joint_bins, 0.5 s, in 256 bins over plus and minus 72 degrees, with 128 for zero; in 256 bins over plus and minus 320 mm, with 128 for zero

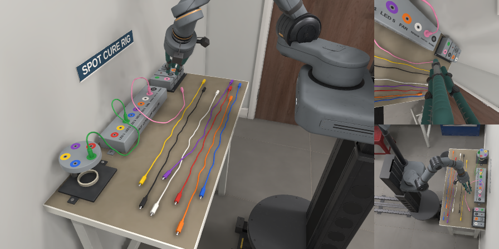R joints 33 -62 31 112 -66 51 -20, 598 -49 170, 35 -43 -83, 88 -15 45, 23. Torso joints 770. Base. Camera 234 837 632, 26 -75 -61, -95 -32 -1

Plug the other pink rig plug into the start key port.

133 124 164 125 91 131 148 46 128 128 128 128
